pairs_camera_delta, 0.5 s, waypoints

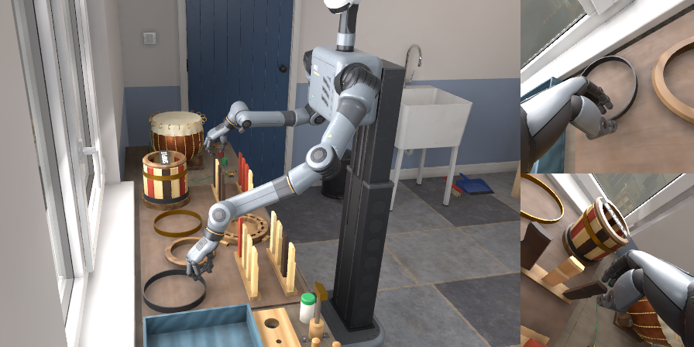R -202 -102 2181, -8 80 60, -97 7 -22, 25, tips 17 26 124, 25 68 124, 6 68 124, -13 40 67. L -186 321 1557, 15 86 49, 86 -36 36, 23, tips 17 -27 123, 25 -66 124, 6 -66 124, -13 -40 67. Base. Camera 980, 3 -92 -40

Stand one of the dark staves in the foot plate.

R: position x=+0 y=+0 z=+0 thumb thumb_x=+0 thumb_y=+0 thumb_z=+0 index index_x=+0 index_y=+0 index_z=+0 middle middle_x=+0 middle_y=+0 middle_z=+0 ring ring_x=+0 ring_y=+0 ring_z=+0 | L: position x=-1 y=+1 z=+3 rotation rx=-0.6 ry=-0.2 rz=+0.3 grip=+1 thumb thumb_x=+1 thumb_y=+1 thumb_z=+1 index index_x=+0 index_y=+0 index_z=+0 middle middle_x=+0 middle_y=+0 middle_z=+0 ring ring_x=+0 ring_y=+0 ring_z=+1 | base forward=+0 left=+0 turn_left=+0.0
